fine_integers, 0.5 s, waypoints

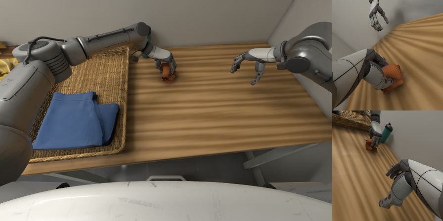R 567 -326 924, 0 0 -100, 81 58 0, 77, tips 11 4 134, 25 97 136, 6 98 135, -11 98 131. L 692 -8 823, -1 -22 -98, 6 97 -22, 17, tips 16 -33 134, 25 -66 135, 7 -66 135, -11 -62 132. Base. Head 0 58. Camera 125 -1 1361, 52 0 -85, 0 -100 0
56710,-32584,92370,14345,27944,-14,7745,1097,397,13378,2494,9736,13558,630,9787,13497,-1137,9834,13116,69238,-784,82292,-1018,-31182,3439,1708,1562,-3267,13405,2490,-6584,13519,692,-6606,13497,-1135,-6203,13209,0,0,0,15,10138

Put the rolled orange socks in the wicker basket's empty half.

56691,-32563,92402,14345,27944,-10,7727,1088,480,13375,2490,9755,13557,608,9709,13539,-1133,9839,13111,69386,-143,86505,-862,-31294,1393,309,1564,-3577,13404,2471,-6330,13474,683,-6427,13501,-1132,-6066,13167,6,-24,0,18,10131
